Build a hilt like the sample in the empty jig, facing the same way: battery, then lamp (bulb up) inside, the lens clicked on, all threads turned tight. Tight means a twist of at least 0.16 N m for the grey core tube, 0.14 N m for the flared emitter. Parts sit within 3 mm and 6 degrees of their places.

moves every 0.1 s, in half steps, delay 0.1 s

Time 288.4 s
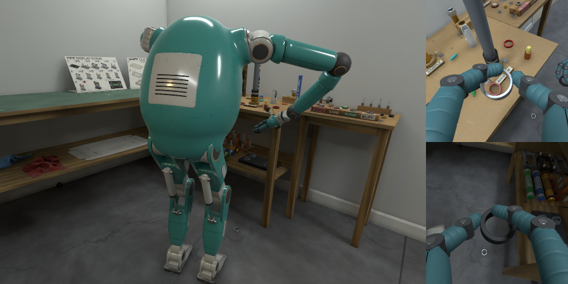C519 R564591585436554555555482582026t500473645i512502644m488529646e625503511 L534516645583554510500518402022t500526645i512499644m488474646e411480630

L568420519
L568424519
L570422521
L572424520
L574432519
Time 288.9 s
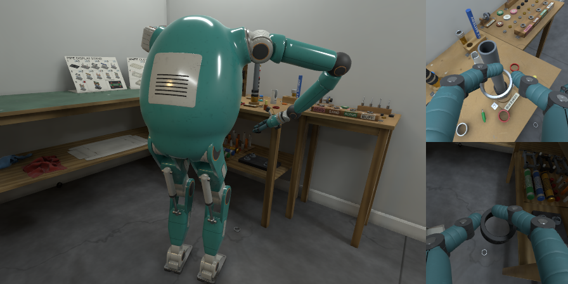C519 R564591585436554555555482582026t500473645i512502644m488529646e625503511 L553495651583554510500518402022t500526645i512499644m488473647e430471632

L577442521
L568474519
L556508515
L534534512
L515542506
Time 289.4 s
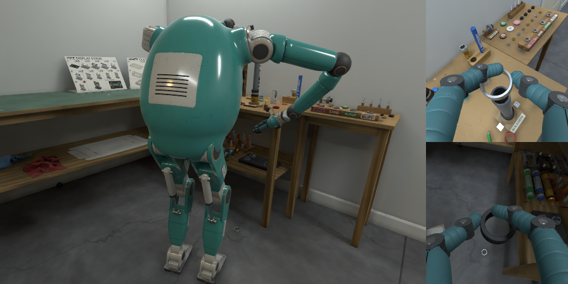C519 R564591585436554555555482582026t500473645i512502644m488529646e625502511 L570488656583554510499518402022t500526645i512499644m488473647e451469630

L503532503
hold
L500500500501500502500
hold
hold
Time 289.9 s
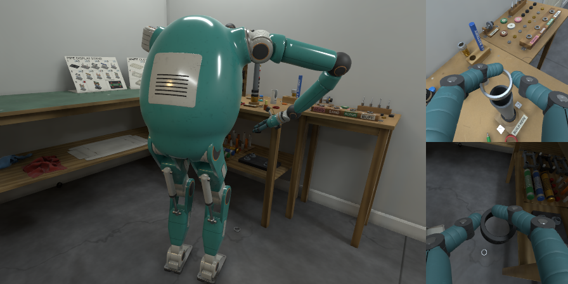C519 R564591585436554555555482582026t500473645i512502644m488529646e625502511 L571493656583555510500519402022t500526645i512499644m488473647e452472630

hold
E497489
E489464
L500500500 E478430
E468397
E460373
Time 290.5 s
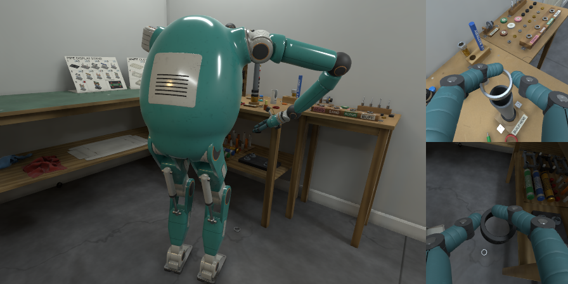C519 R564591585436554555555482582026t500473645i512502644m488529646e625502511 L571493656583555510500519402022t500526645i512499644m488473647e452472630

E457363
E458369
E465388
E475420
hold
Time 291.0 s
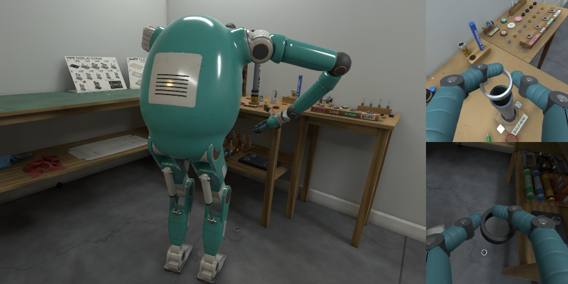C519 R564591585436554555555482582026t500473645i512502644m488529646e625502511 L571493656583555510500519402022t500526645i512499644m488473647e452472630

hold
hold
hold
hold
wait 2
L492504499502500499500
